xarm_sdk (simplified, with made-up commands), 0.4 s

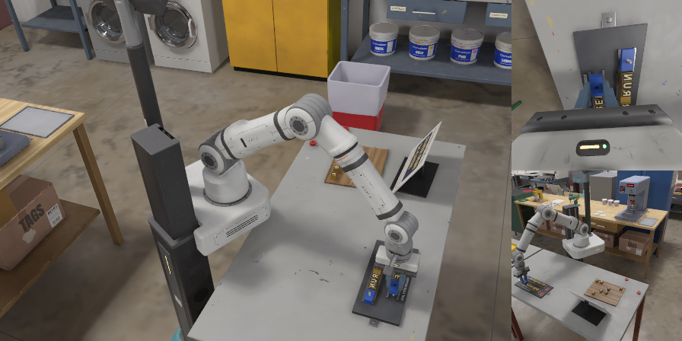R 225 -582 59, 0 -1 -100, -47 88 0, 22. Base. Camera -589 -1168 1244, 44 66 -61, 79 -60 -9
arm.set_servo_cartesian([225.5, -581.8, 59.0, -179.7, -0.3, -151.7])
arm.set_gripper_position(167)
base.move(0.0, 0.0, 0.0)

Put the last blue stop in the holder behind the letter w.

arm.set_servo_cartesian([225.5, -581.7, 49.1, -179.7, -0.3, -151.7])
arm.set_gripper_position(89)
